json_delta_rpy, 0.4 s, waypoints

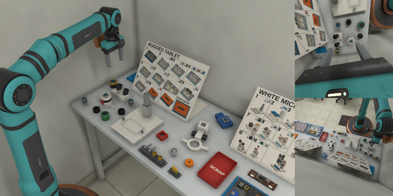R 610 232 280, 0 0 -100, -99 -17 0, 72. Base. Camera 28 -745 934, 49 61 -62, 77 -64 -3

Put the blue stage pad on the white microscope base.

{"arm": {"position": {"x": 25.8, "y": 47.2, "z": -13.4}, "rotation": {"roll": -0.2, "pitch": 0.2, "yaw": 30.2}}, "base": {"forward": 0.1, "left": 0.1, "turn_left": 0.0}}
